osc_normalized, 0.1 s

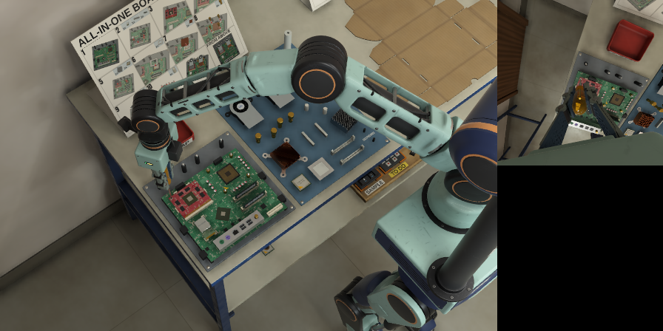R 503 428 138, 0 2 -100, 58 -81 -1, 18. Base. Camera -184 678 1521, 38 -27 -88, -61 -80 -2

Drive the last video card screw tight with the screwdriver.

[0.000, -0.003, 0.000, 0.004, -0.003, -0.332, 1.00, 0.000, 0.000, 0.000]
